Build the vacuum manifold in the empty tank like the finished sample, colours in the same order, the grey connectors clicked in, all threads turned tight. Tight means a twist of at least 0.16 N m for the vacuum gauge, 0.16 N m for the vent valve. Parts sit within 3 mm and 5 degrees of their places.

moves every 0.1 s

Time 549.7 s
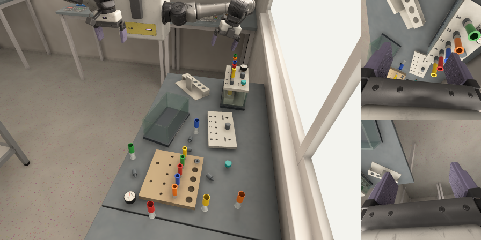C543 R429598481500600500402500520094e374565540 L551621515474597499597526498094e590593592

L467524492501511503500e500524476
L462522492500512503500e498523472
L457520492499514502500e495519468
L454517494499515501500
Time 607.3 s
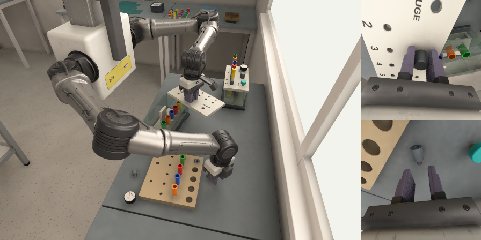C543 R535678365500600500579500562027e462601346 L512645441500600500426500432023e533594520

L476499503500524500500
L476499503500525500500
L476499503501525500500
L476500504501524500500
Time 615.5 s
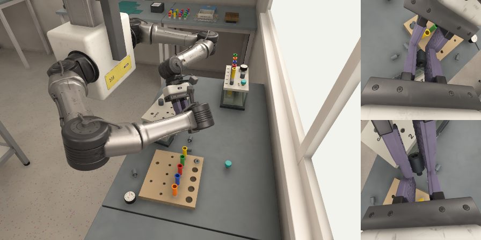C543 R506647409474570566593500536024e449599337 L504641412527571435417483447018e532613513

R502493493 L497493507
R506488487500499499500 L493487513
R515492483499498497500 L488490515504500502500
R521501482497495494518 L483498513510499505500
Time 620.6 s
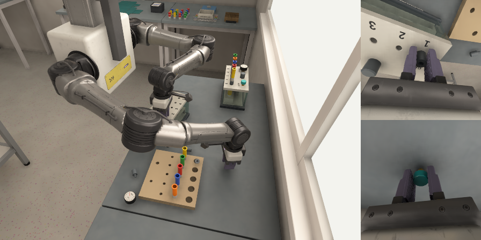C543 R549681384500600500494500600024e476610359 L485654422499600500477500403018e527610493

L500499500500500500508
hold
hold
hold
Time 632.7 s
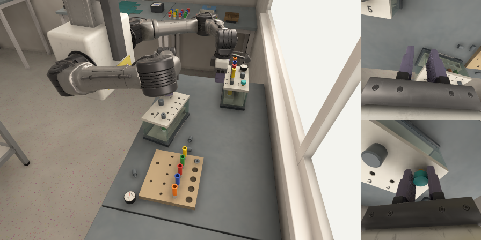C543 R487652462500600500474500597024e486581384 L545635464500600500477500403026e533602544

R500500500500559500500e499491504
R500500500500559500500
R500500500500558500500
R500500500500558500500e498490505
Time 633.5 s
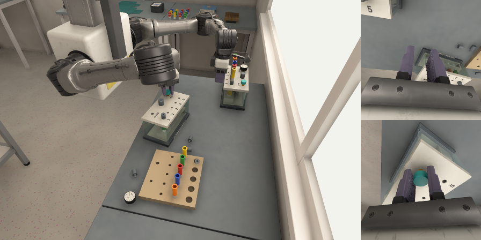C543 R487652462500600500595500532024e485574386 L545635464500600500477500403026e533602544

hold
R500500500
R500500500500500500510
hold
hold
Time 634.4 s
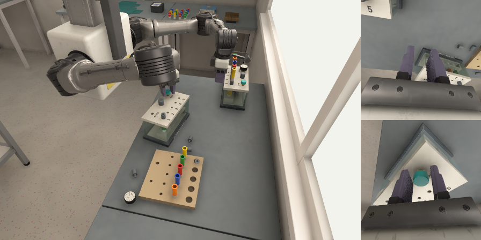C543 R487652462500600500584500554034e485575386 L545635464500600500477500403026e533602544

R500500500500441500500
R500501500500441500500
R500500500500441500500e501507498
R500500500500441500500
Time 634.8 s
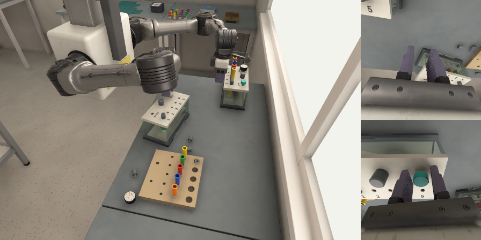C543 R487652462500600500513500599034e486580384 L545635464500600500477500403026e533602544

R500500500500441500500
R500500500500441500500
R500500500500441500500e501506498
R500500500500441500500
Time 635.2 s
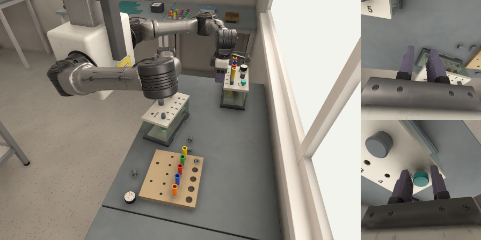C543 R487652462500600500432500574034e487583383 L545635464500600500477500403026e533602544

R500500500500441500500
R500500500500441500500
R500500500500441500500e501506500
R500500500500441500500
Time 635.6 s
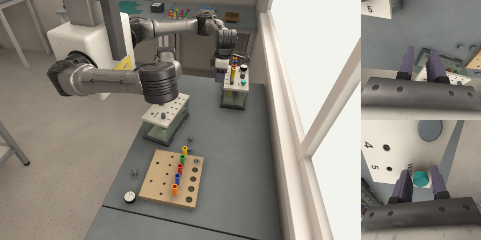C543 R487652462500600500400500495034e487586382 L545635464500600500477500403026e533602544

R500500500500441500500
R500500500500441500500e501506499
R500500500500441500500
R500500500500441500500
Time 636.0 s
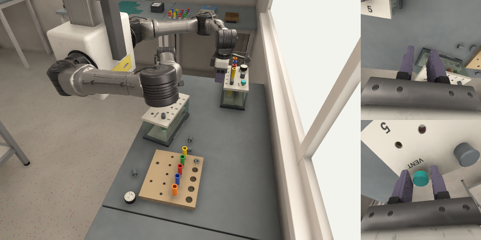C543 R487652462500600500440500420034e488589382 L545635464500600500477500403026e533602544

R500501500500441500500e500504499
R500500500500441500500
R500500500500441500500
R500500500500441500500
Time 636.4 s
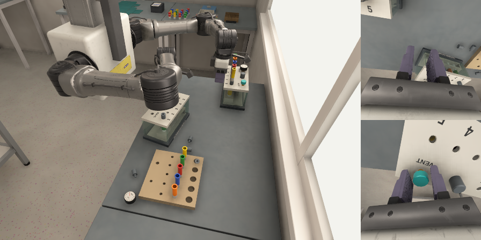C543 R487652462500600500523500403034e488591381 L545635464500600500477500403026e533602544

R500500500500441500500e500502498
R500500500500441500486
R500500500500441500500
R500500500500454500500
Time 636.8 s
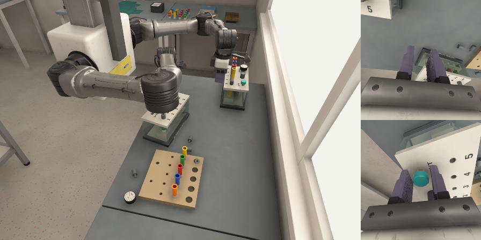C543 R487652462500600500589500455034e488593381 L545635464500600500477500403026e533602544

R500500500500477500500
R500500500500507500500
R500500500500536500500e500495502
R500500500500553500500
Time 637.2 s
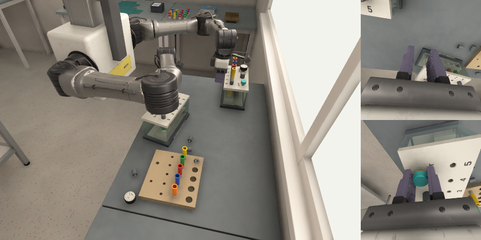C543 R487652462500600500588500452024e488593381 L545635464500600500477500403026e533602544

R500500500500559500500
R500500500500559500500e499493500
R500500500500559500500
R500500500500559500500
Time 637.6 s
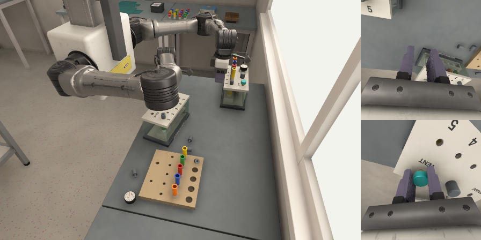C543 R487652462500600500520500402024e488591381 L545635464500600500477500403026e533602544

R500500500500559500500
R500500500500559500500e499493500
R500500499500559500500
R500500499500559500500
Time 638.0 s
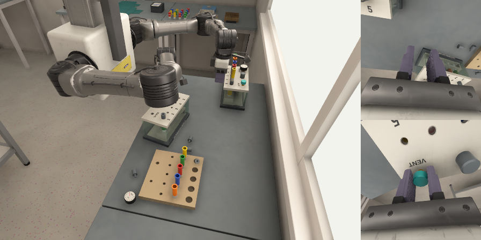C543 R487652462500600500437500422024e487589382 L545635464500600500477500403026e533602544

R500500500500559500500
R500500500500559500500e500494503
R500500500500559500500
R500500500500559500500e499492502
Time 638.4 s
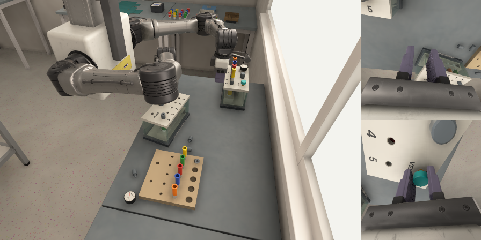C543 R487652462500600500400500498024e487587383 L545635464500600500477500403026e533602544

R500500500500559500500
R500500500500559500500
R500500500500560500500e499492502
R500500500500559500500
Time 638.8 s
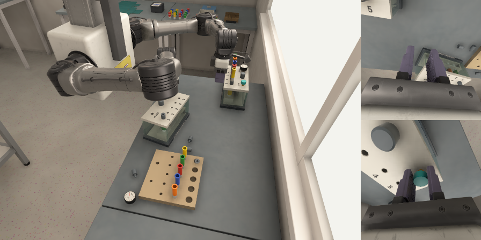C543 R487652462500600500435500576024e487583383 L545635464500600500477500403026e533602544

R500500500500559500500
R500500500500559500500e498490503
R500500500500559500500
R500500500500559500500
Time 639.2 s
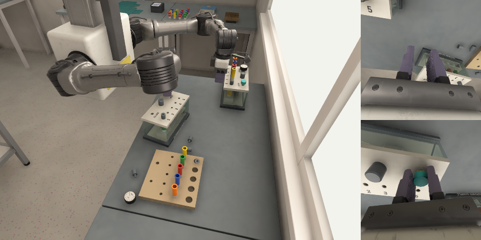C543 R487652462500600500516500599024e486580384 L545635464500600500477500403026e533602544

R500500500500559500500
R500500500500559500500
R500500500500559500500e498488505
R500500501500546500500
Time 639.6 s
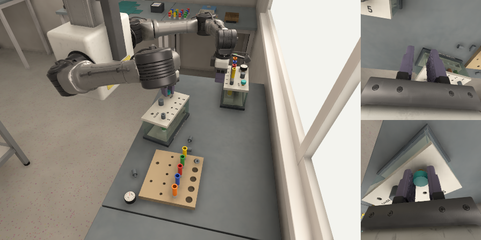C543 R487652462500600500586500551024e485576386 L545635464500600500477500403026e533602544

R500500501500523500500
hold
R500500500
hold
R500500500500500500510
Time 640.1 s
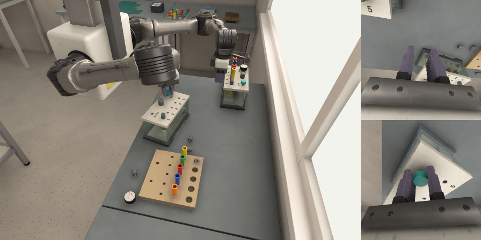C543 R487652462500600500595500532024e485575386 L545635464500600500477500403026e533602544

hold
hold
hold
hold
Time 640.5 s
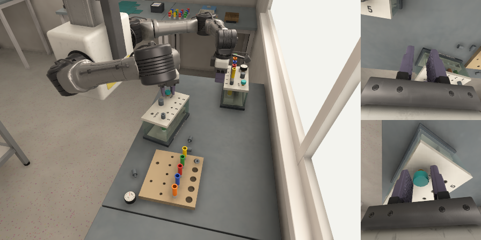C543 R487652462500600500595500532034e485575386 L545635464500600500477500403026e533602544

hold
R500500500500487500500
R500500500500463500500
R500500500500447500500
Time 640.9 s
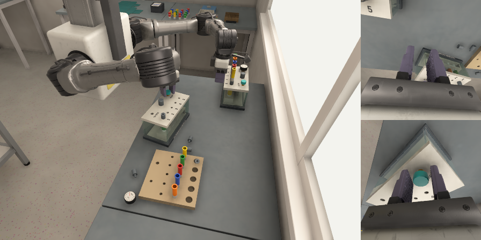C543 R487652462500600500578500563034e486576386 L545635464500600500477500403026e533602544

R500500500500442500500
R500500500500441500500e501507497
R500500500500441500500
R500500500500441500500
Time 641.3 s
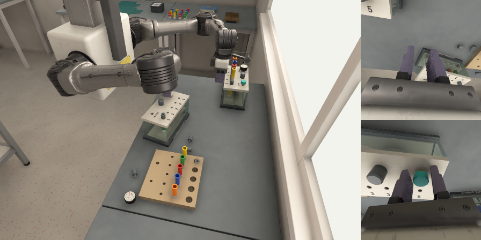C543 R487652462500600500502500600034e486580385 L545635464500600500477500403026e533602544

R500500500500441500500
R500500500500441500500e501506497
R500501500500441500500
R500500500500441500500
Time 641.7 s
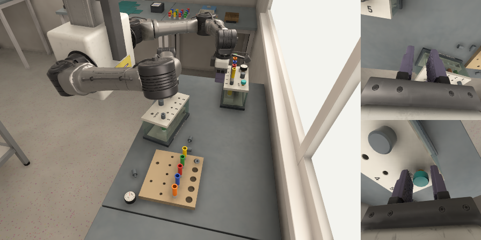C543 R487652462500600500424500565034e487584383 L545635464500600500477500403026e533602544

R500500500500441500500
R500500500500441500500e501506499
R500500500500441500500
R500500500500441500500
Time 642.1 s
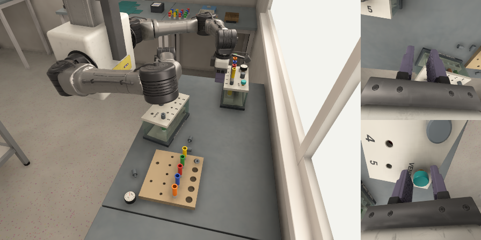C543 R487652462500600500401500484034e487587383 L545635464500600500477500403026e533602544

R500500500500441500500e500504497
R500500500500441500500
R500500500500441500500
R500500500500441500500
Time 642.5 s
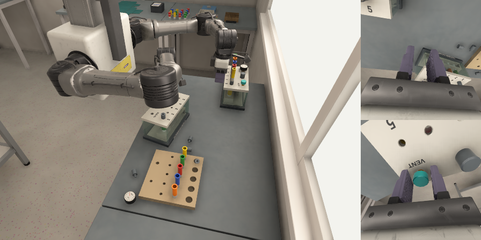C543 R487652462500600500449500414034e488589382 L545635464500600500477500403026e533602544

R500500500500441500500e500503499
R500500500500441500500
R500500500499441500500
R500500500499441500500
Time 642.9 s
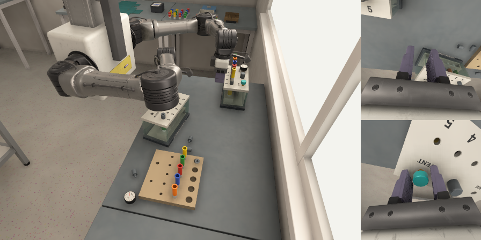C543 R487652462500600500534500406034e488591381 L545635464500600500477500403026e533602544

R500500500500441500500e501505501
R500500500500441500486
R500500500500441500500
R500501500500454500500
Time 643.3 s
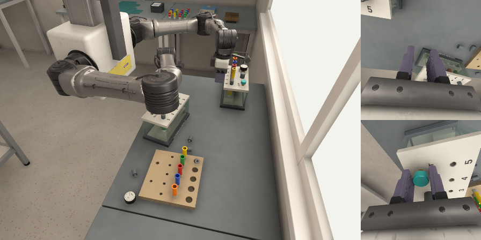C543 R487652462500600500593500464026e488594381 L545635464500600500477500403026e533602544

R500500500500477500500
R500500500500506500500e499495501
R500500500500534500500
R500500500500551500500
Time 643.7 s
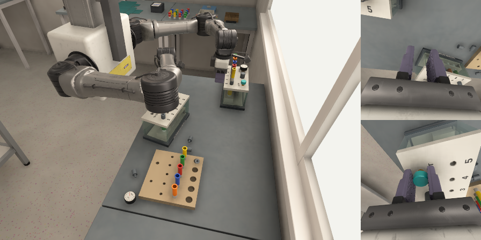C543 R487652462500600500583500445024e488593381 L545635464500600500477500403026e533602544

R500500500500556500500
R500500500500556500500
R500500500500556500500
R500500500500555500500e500494502
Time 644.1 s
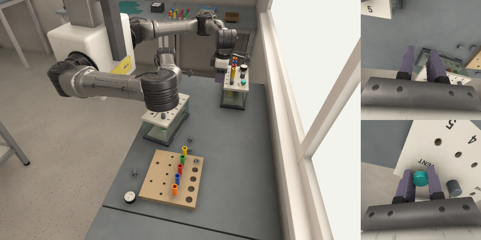C543 R487652462500600500515500401024e488592381 L545635464500600500477500403026e533602544

R500500500500556500500
R500500500500556500500
R500500500500556500500e499493500
R500500500500556500500
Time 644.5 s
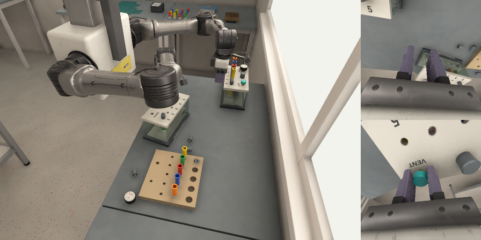C543 R487652462500600500438500422024e488590382 L545635464500600500477500403026e533602544

R500500500500556500500
R500500500500556500500
R500500500500556500500e499493501
R500500500500556500500
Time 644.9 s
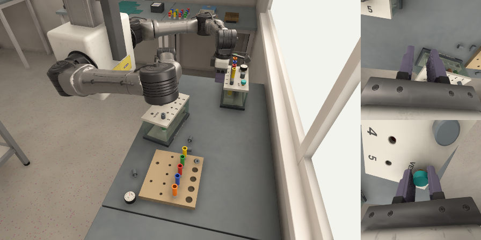C543 R487652462500600500400500493024e487587382 L545635464500600500477500403026e533602544

R500500500500556500500
R500500500500555500500
R500500500500555500500e499492502
R500500500500556500500
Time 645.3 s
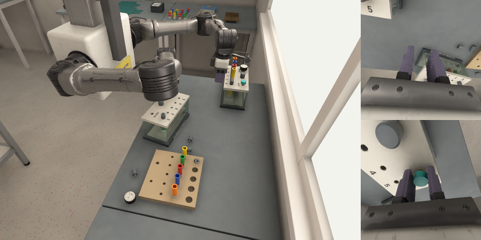C543 R487652462500600500427500569024e487585383 L545635464500600500477500403026e533602544

R500500500500556500500
R500500500500556500500
R500500500500556500500e499492503
R500500500500556500500
